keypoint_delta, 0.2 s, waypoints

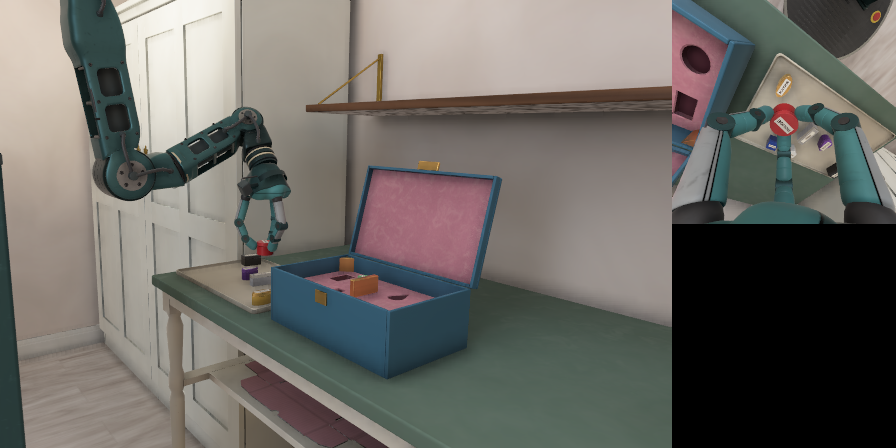R -140 218 1039, -1 100 0, -67 -1 74, 30, tips 0 -23 152, 20 12 152, -20 11 152. Base. Camera 349, 0 17 99, 100 -2 0

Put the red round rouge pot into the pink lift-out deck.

R537484463489500508515501490t500507498i490494496m510494495 B500500500
